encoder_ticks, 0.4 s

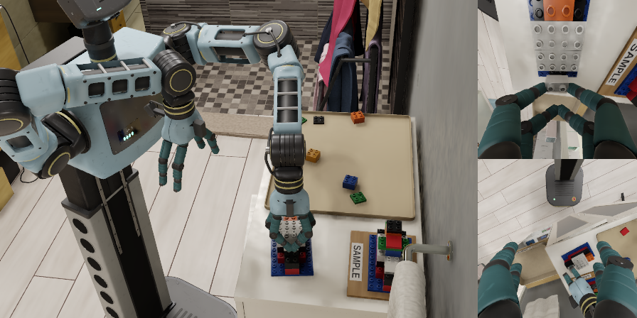R joints 157 29 -124 117 -36 77 153, 338 -86 285, 0 0 -100, 0 100 0, 112, tips 19 -66 131, 19 66 131, -19 66 131, -19 -66 131. L joints 103 12 -111 77 -74 60 92, 540 -28 96, 13 -23 -96, 85 52 0, 24, tips 19 20 129, 19 -21 131, -19 -4 128, -19 6 128. Torso joints 796. Base. Camera 984 -759 1062, -47 61 -64, 83 55 -8
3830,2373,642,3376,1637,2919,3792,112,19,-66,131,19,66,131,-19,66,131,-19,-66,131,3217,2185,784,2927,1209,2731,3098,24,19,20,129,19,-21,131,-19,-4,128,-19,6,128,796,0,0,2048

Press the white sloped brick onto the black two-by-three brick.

3830,2373,642,3377,1637,2919,3792,112,19,-66,131,19,66,131,-19,66,131,-19,-66,131,3195,2188,776,2922,1202,2712,3090,10,19,-11,114,19,25,98,-19,31,96,-19,-31,98,796,0,0,2048
